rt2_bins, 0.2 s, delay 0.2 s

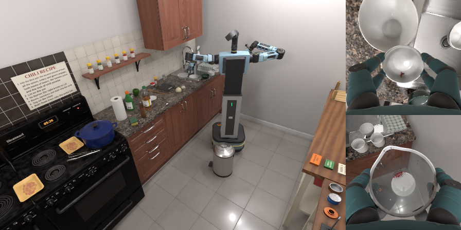R 429 -167 1167, 50 43 -75, 64 -77 -1, 112, tips 19 -67 128, 19 67 129, -19 60 133, -19 -62 132. L 313 529 1025, 7 25 -97, 95 -31 -1, 66, tips 19 41 130, 19 -42 131, -19 -41 131, -19 40 131. Base. Camera -2146 229 1984, 81 20 -56, 18 -98 -10

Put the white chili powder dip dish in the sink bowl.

0 128 128 128 128 128 128 21 128 128 128 128 128 128 128 128 128 128 128 128 163 110 118 129 128 97 137 128 128 128 128 128 128 128 128 128 128 128 128 128 128 128
